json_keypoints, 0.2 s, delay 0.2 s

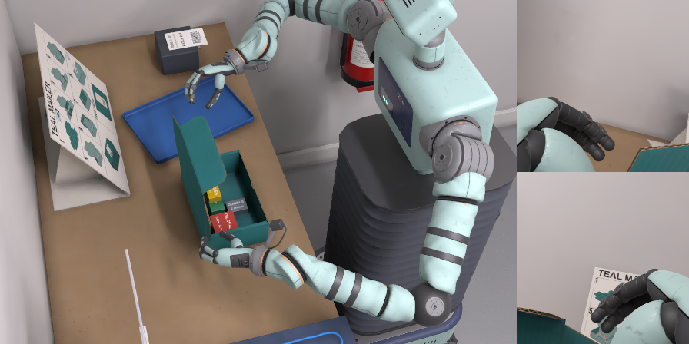R 525 -178 1046, 50 57 -65, 86 -24 45, 28, tips 13 19 104, 18 59 105, 3 60 105. L 585 169 977, 18 -91 -37, -98 -19 -3, 28, tips 13 -19 105, 18 -60 105, 3 -60 105. Base. Camera 792 1074 2307, -20 -61 -77, -96 29 2
{"right": {"points": [465.0, -246.5, 1123.8, 504.1, -172.1, 1034.9, 545.3, -183.6, 1056.3], "thumb": [12.9, 19.2, 104.3], "index": [17.7, 59.5, 105.1], "middle": [3.4, 59.8, 105.1]}, "left": {"points": [563.3, 278.1, 1020.8, 561.6, 164.3, 975.8, 609.1, 173.2, 977.3], "thumb": [13.0, -18.8, 104.7], "index": [17.7, -59.9, 105.3], "middle": [3.4, -59.8, 105.1]}, "base": [0.0, 0.0, 0.000]}

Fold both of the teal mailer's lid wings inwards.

{"right": {"points": [515.7, -310.8, 1080.8, 532.2, -213.7, 1008.1, 577.7, -225.0, 1019.3], "thumb": [12.7, 18.5, 104.4], "index": [17.7, 59.2, 104.9]}, "left": {"points": [563.5, 278.1, 1020.5, 561.6, 164.2, 975.5, 609.6, 173.3, 977.0], "thumb": [13.1, -18.6, 104.7], "index": [17.7, -59.8, 105.0], "middle": [3.4, -59.5, 105.2]}, "base": [0.1, 0.0, 0.000]}
